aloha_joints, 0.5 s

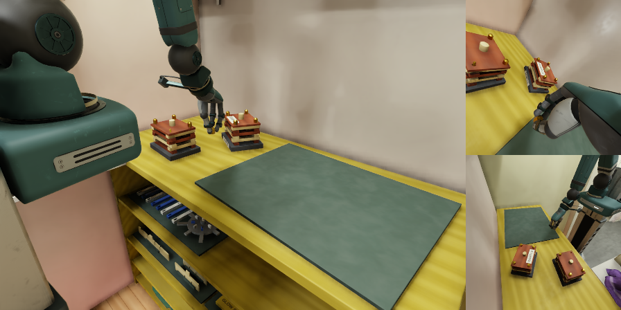R joints -5 28 140 -25 -1, 475 54 154, 0 -1 -100, 99 10 0, 6, tips 14 35 124, 25 54 125, 6 58 125. Torso joints 756. Base. Camera -106 -461 424, 72 55 -42, 60 -80 -1
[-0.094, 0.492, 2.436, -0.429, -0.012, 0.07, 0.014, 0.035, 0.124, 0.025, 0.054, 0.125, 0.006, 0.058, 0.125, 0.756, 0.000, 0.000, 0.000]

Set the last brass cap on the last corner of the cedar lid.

[-0.375, 0.495, 2.328, -0.329, 0.000, 0.00, 0.015, 0.047, 0.120, 0.022, 0.048, 0.123, 0.006, 0.052, 0.122, 0.756, 0.000, 0.000, 0.000]
